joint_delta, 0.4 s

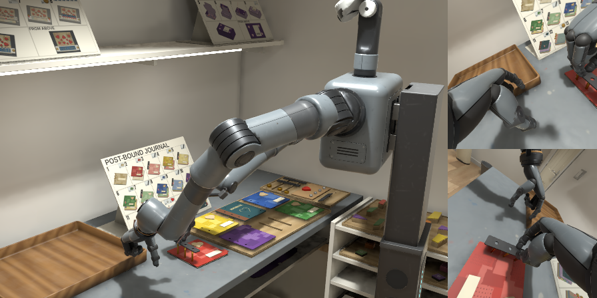R joints 56 12 -83 73 43 -34 25, 530 185 69, 2 4 -100, 49 87 5, 0, tips 16 38 123, 24 56 124, 6 45 63, -14 42 57. L joints 53 75 -103 87 25 5 82, 562 339 64, -6 -25 -97, -98 21 1, 48, tips 17 -2 123, 27 -90 125, 6 -44 75, -13 -40 67. Torso joints 777. Base. Camera -268 1542 806, 42 -87 -27, -90 -44 3

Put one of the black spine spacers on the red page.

R511493497477554506469500t501510496i499489496m500500500r500500500 L500500500500500500500501t500500500i500500500m500500500r500500500
